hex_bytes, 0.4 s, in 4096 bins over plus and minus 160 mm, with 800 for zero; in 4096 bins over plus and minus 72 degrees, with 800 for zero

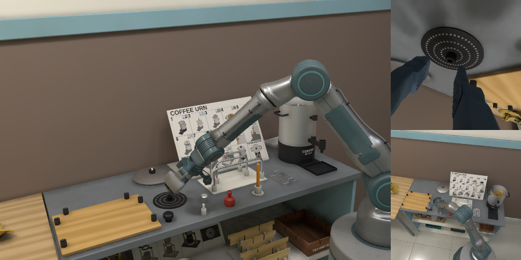R -109 669 1276, -55 76 34, -52 0 -86, 42. Base. Camera 1550, -1 33 94, 100 4 0

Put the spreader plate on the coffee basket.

7DA7FA8FB800800800894800800800
